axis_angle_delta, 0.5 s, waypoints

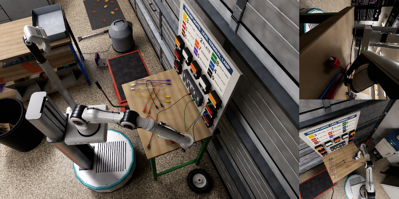R 615 11 16, -2 83 -56, -100 -2 0, 0, tips 22 51 176, 23 80 177, 9 62 101, -14 57 90, -30 56 81. Base. Camera 557 -707 1564, -2 53 -85, 100 -5 -5

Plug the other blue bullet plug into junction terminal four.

position: -0.1 0.0 0.0; rotation: 0.16 -0.35 -0.92 0.8; thumb: 0.1 0.7 -0.1; index: 0.1 -0.7 -0.2; middle: 0.0 0.0 -0.8; ring: 0.0 0.1 -0.8; little: 0.0 0.2 -0.6
base: 0.0 0.1 0.0
